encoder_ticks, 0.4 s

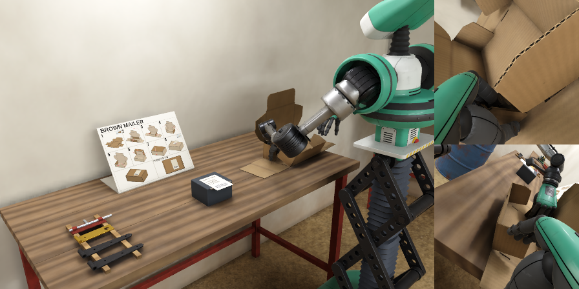R joints 43 63 -60 86 123 -67 -92, 407 -242 937, -1 23 -97, -6 97 23, 96, tips 15 -13 123, 21 106 124, 4 106 125, -13 107 121, -28 103 103. L joints 36 33 -53 83 69 -49 -62, 505 81 869, 31 2 -95, -10 99 -1, 0, tips 18 -35 124, 21 -48 125, 5 -50 123, -12 -51 120, -27 -49 109. Torso joints 381. Base. Camera -637 1364 1559, 72 -60 -34, -64 -76 -3
2539,2764,1360,3028,3452,1281,1005,96,15,-13,123,21,106,124,4,106,125,-13,107,121,-28,103,103,2462,2425,1444,2996,2831,1495,1343,0,18,-35,124,21,-48,125,5,-50,123,-12,-51,120,-27,-49,109,381,0,0,2048

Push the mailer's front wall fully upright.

2470,2791,1357,3201,3471,1445,1087,96,15,-13,123,21,106,124,4,107,125,-13,108,122,-29,105,102,2458,2412,1439,2958,2842,1501,1313,0,17,-52,119,20,-40,121,5,-49,123,-12,-51,120,-27,-48,109,379,0,0,2048
